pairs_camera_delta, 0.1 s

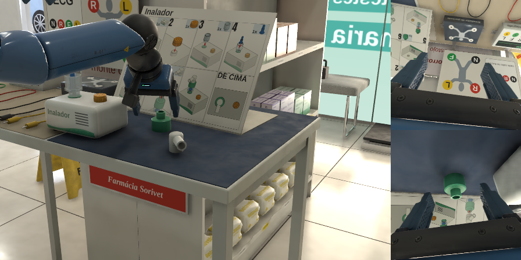R -89 -48 1041, 8 59 80, -99 -5 14, 80. L -398 -336 1162, 35 63 69, -79 -19 58, 94. Camera 349, 0 -95 -32

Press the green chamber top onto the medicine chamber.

R: position x=+1 y=+2 z=+3 rotation rx=-0.2 ry=+0.0 rz=+0.1 | L: position x=+0 y=+0 z=+0
